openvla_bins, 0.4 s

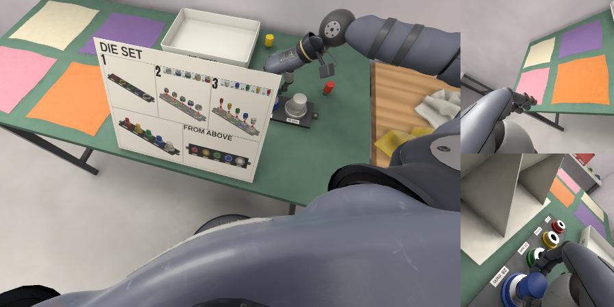R 130 -193 632, 0 41 91, -99 -10 4, 30, tips 15 24 124, 24 69 125, 6 69 125, -10 42 56, -22 41 51. L -547 -59 291, 0 41 91, 34 86 -38, 96, tips 15 12 123, 21 -106 124, 4 -106 125, -13 -107 122, -28 -104 102. Base. Head -20 66. Camera 575, 0 -41 -91

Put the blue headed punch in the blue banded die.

128 132 135 128 128 128 40 128 128 128 128 128 128 128 128 128 128 128 128 128 128 128 128 128 128 128 128 128 255 128 128 128 128 128 128 128 128 128 128 128 128 128 128 128 128 128 128 128 128
